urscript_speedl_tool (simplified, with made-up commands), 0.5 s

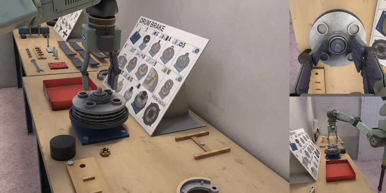R -101 267 713, -4 100 7, 90 0 44, 60. Base. Camera 410, 3 39 92, 100 -7 0

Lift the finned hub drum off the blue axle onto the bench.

speedl(in_tool([-0.001, 0.000, 0.006, 0.00, 0.00, 0.01]), a=5)
rq_move(129)
set_base([0.000, 0.000, 0.000])
